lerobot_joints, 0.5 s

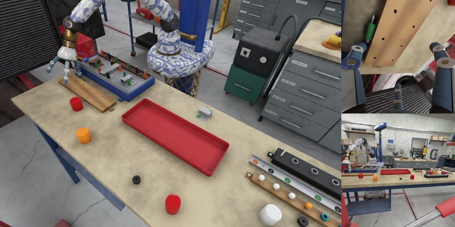R joints 18 39 -11 92 40 29 -57, 636 -223 12, 47 -1 -88, 88 0 47, 142, tips 0 -82 146, 71 41 146, -71 41 147. Torso joints 539. Base. Camera 999 683 611, -58 -39 -71, -60 80 5
{"j1.pos": 18.1, "j2.pos": 39.4, "j3.pos": -10.9, "j4.pos": 91.8, "j5.pos": 39.9, "j6.pos": 28.8, "j7.pos": -56.8, "grip.pos": 100, "thumb_x.pos": 0.0, "thumb_y.pos": -81.8, "thumb_z.pos": 146.4, "index_x.pos": 70.7, "index_y.pos": 40.7, "index_z.pos": 146.4, "middle_x.pos": -71.0, "middle_y.pos": 40.9, "middle_z.pos": 146.9, "t1.pos": 538.9, "forward.pos": 0.0, "left.pos": 0.0, "turn_left.pos": 0.0}

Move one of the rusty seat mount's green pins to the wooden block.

{"j1.pos": 13.3, "j2.pos": 37.1, "j3.pos": -11.2, "j4.pos": 96.0, "j5.pos": 39.4, "j6.pos": 25.8, "j7.pos": -53.2, "grip.pos": 100, "thumb_x.pos": 0.0, "thumb_y.pos": -82.6, "thumb_z.pos": 146.3, "index_x.pos": 70.5, "index_y.pos": 41.2, "index_z.pos": 146.8, "middle_x.pos": -71.0, "middle_y.pos": 41.5, "middle_z.pos": 147.0, "t1.pos": 538.9, "forward.pos": 0.0, "left.pos": -0.1, "turn_left.pos": 0.0}
